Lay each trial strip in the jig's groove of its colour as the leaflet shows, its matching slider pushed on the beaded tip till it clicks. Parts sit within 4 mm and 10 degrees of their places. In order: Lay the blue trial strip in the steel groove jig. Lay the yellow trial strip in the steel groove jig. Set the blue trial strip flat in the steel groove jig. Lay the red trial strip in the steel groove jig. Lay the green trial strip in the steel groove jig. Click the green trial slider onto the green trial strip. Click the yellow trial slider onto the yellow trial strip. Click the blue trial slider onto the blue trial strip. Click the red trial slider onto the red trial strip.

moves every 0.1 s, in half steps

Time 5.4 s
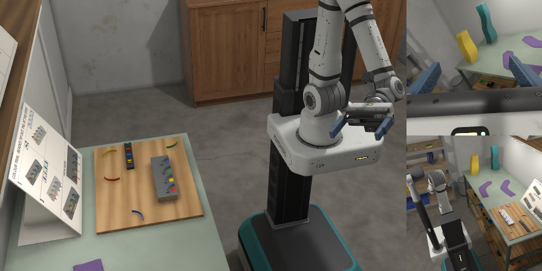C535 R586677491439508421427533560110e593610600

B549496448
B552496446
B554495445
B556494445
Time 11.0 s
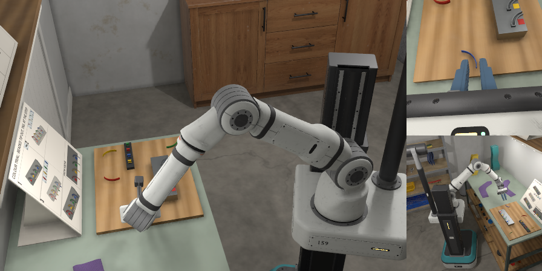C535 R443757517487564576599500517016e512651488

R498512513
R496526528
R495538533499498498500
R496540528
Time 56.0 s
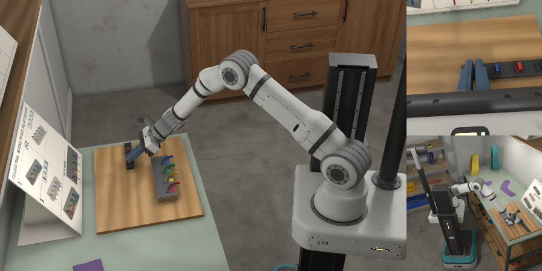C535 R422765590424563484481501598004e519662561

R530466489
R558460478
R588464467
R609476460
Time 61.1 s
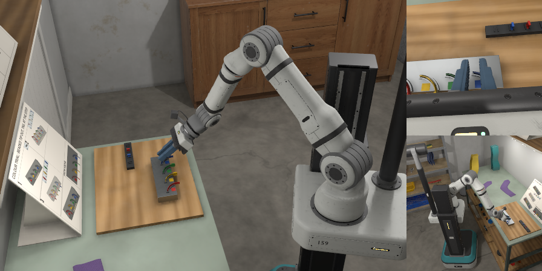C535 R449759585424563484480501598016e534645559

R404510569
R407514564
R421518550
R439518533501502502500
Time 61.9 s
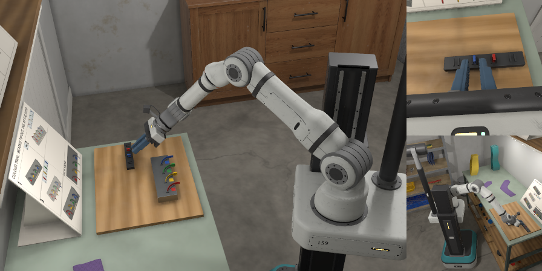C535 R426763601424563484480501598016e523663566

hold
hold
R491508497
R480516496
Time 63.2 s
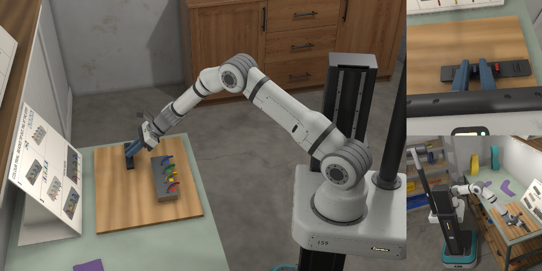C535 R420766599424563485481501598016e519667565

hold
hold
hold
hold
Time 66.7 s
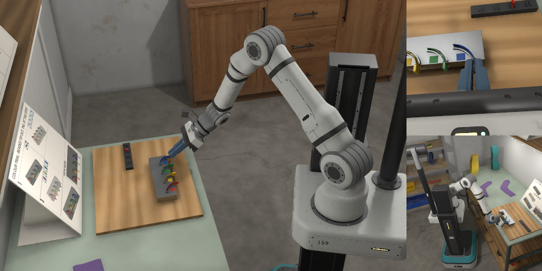C535 R460763592425564484480501598004e538646565

hold
R497500497
R501498497
hold
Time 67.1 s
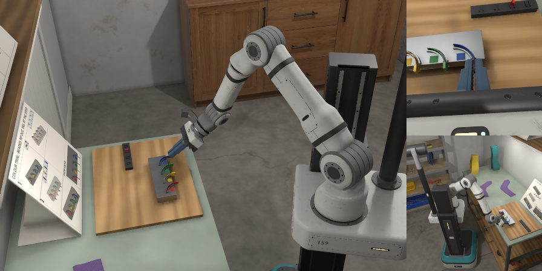C535 R460763592424564484480501598004e538646565

R499500498
hold
hold
hold
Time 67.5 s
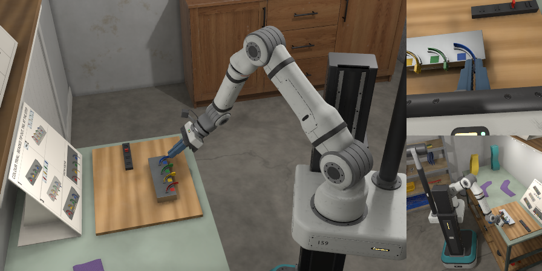C535 R460763592424563484480501598004e538647565

R504498501500496500500
R509498503500494500500
R514498504500494500500
R514494504
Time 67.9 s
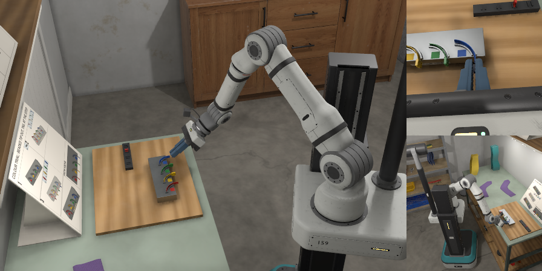C535 R462763592425563481476501597004e539647566

R511488503
R506486500
R502492499
hold
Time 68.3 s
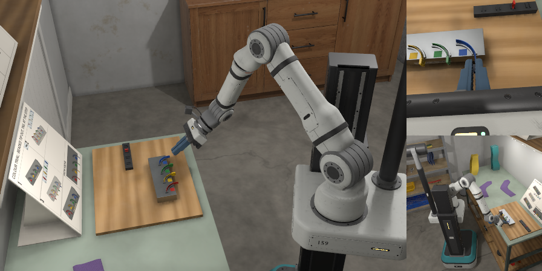C535 R463761593425563481476501597004e540645566

hold
R491490492
R481480481500502500500
R469480459
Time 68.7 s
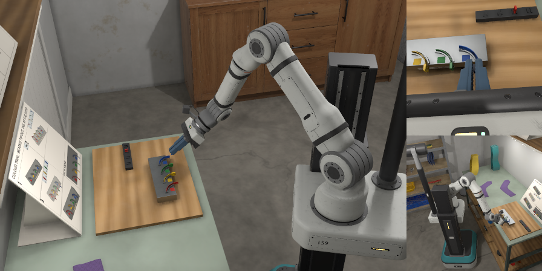C535 R461758590425563482477501597004e540644564

R457486442
R450496440
R454504452
R469512474
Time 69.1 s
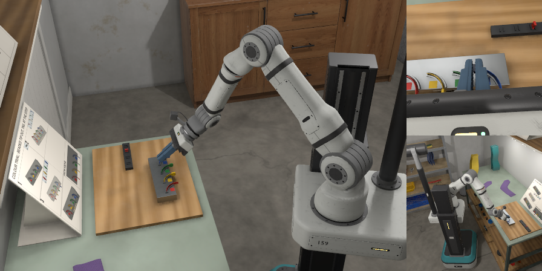C535 R451758579425563482477501597004e535642557

R485516492
R494512502
R498504507
R499500509
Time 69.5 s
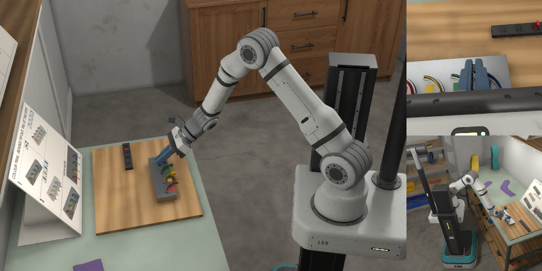C535 R450760579425563482477501597004e533644557

R498498507
R497500505
R499500504
R499500504
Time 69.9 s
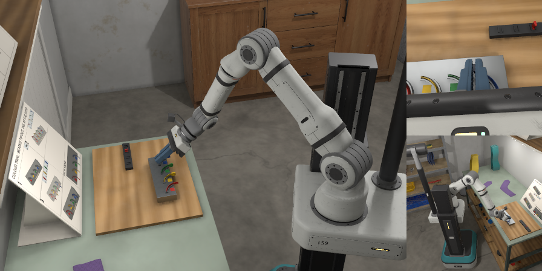C535 R449760581425563482477501597004e533645558

hold
R501500502
R503498501
R508492504
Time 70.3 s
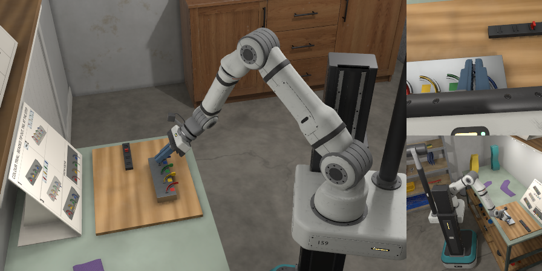C535 R449760581425563482477501597004e533645558

R515486508
R533488525
R549494543
R557504549
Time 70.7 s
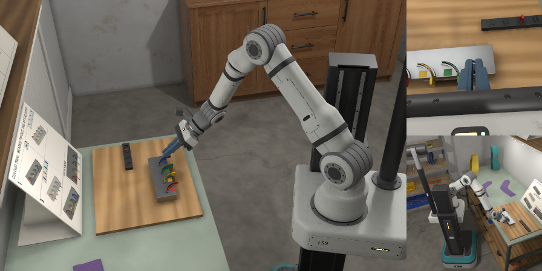C535 R457758588425563482477501597004e537643561

R555514544
R537522531
R515524516
R499518504
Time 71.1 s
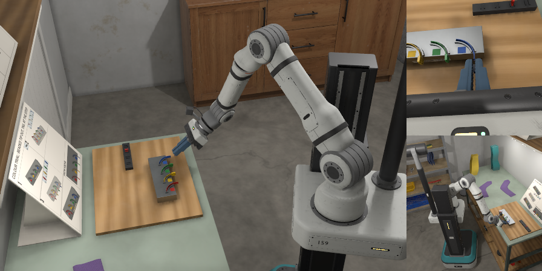C535 R464762593425563482477501597004e540645566

R491510499
hold
R496500499
hold
hold
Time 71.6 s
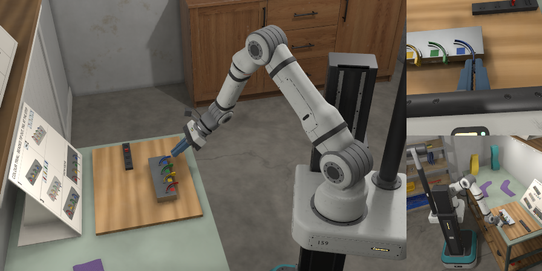C535 R463763593425563482477501597004e539647567

hold
R497500497
R492500496
R491500497500498500500
R493498498
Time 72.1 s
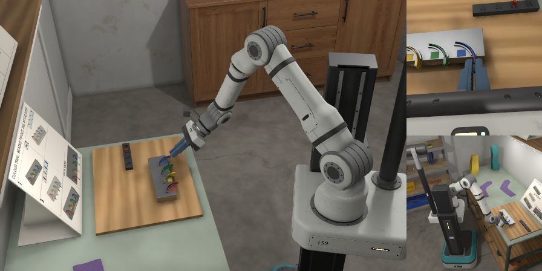C535 R461763592425563481477501597004e539647566

hold
hold
hold
R497500499
R496500499500502500500
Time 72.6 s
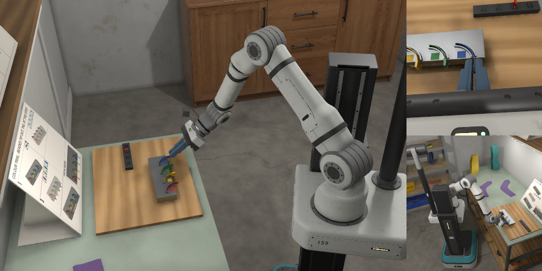C535 R461763592425563481476501597004e538647566

R494500500
R496500499
R495500497
R495500497
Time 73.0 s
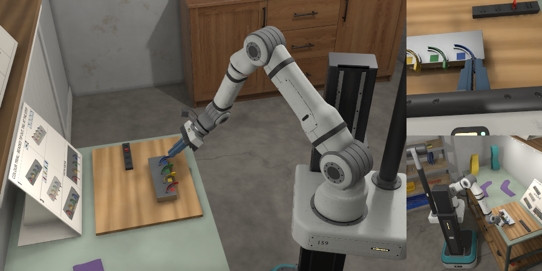C535 R460763592425563482477501597004e538647566

hold
hold
hold
R499500498
R502500499
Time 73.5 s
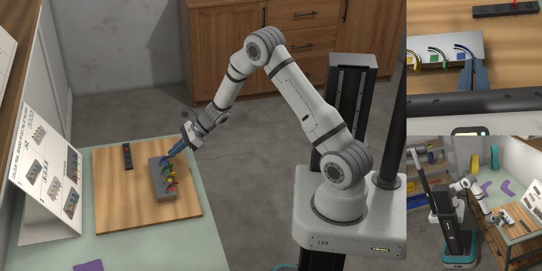C535 R460763592425563482477501597004e538647566

R504500501499500504500
R503502501499502509500
hold
R500502500
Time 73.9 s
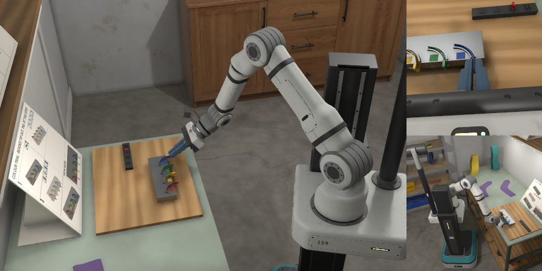C535 R460763592422560482478501598004e538648567

R497500499
R496500499
R493500498
R495500497
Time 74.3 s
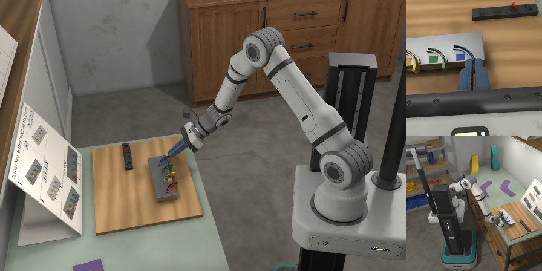C535 R459763592422560482478501598004e538648567

R496500499
hold
hold
hold
R497500497500498500500
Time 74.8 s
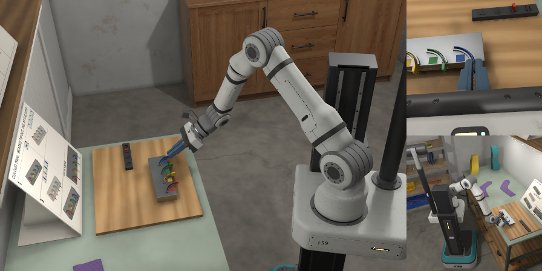C535 R459764592422560482478501598004e537648567

R492500496
R489500497500498500500
R489500499
R493500498
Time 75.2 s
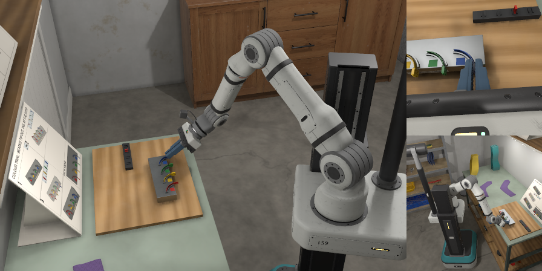C535 R457764592423560481477501597004e536649567

R495500497
hold
hold
R502500499
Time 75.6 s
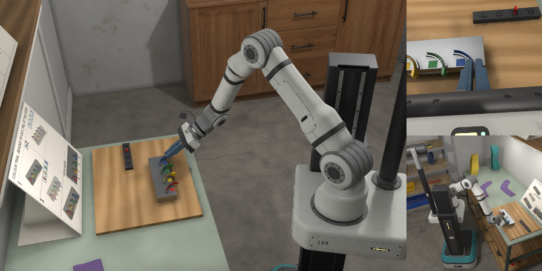C535 R457764592423560481477501597004e536649566

R506500500
R506500500
hold
hold
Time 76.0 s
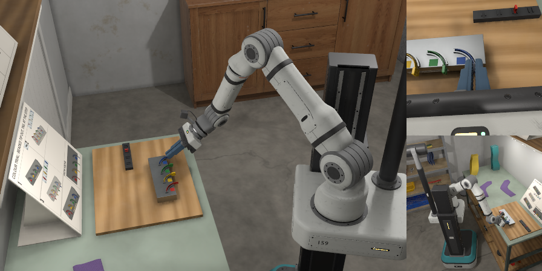C535 R458764592422560481477501597004e537649567

R497500499
R495500497
R495500497
hold
hold
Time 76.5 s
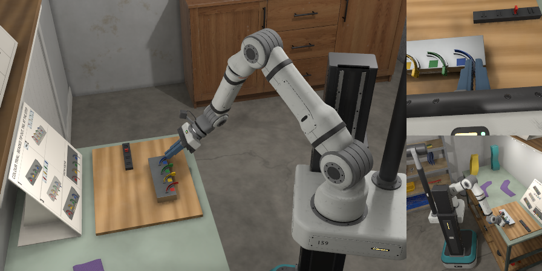C535 R457764591422560481477501597004e536649566

R498502501500500500512
hold
R499500498
hold
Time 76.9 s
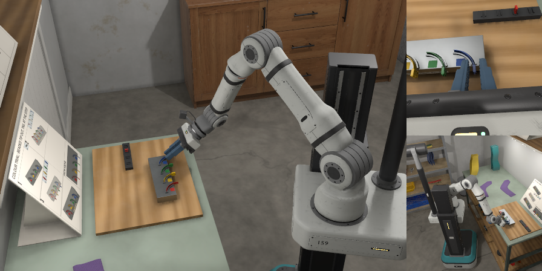C535 R457764591423560481477501597016e536649566

hold
hold
R512488505
R518474509
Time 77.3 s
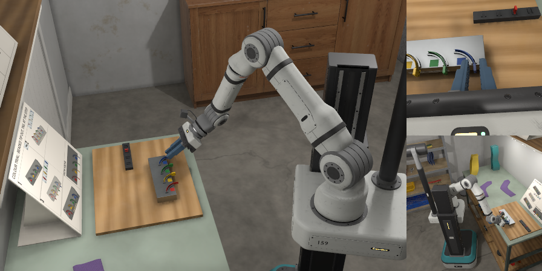C535 R458762592422560481477501597016e537648566

R494464521
R456466533501500497500
R419478544500500494500
R396494549500502494500
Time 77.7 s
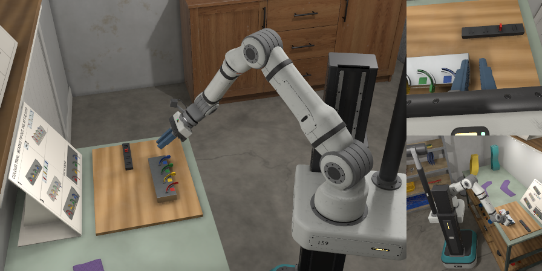C535 R447756600424562481477501597016e536649566

R385510548502504493500
R386520544503504495500
R408528533503504497500
R433532519501504497500
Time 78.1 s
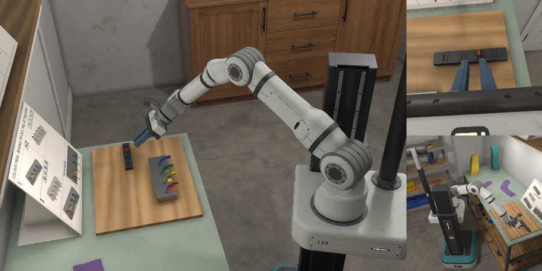C535 R426761608426566483479501598016e525664568

R463520509
hold
hold
hold
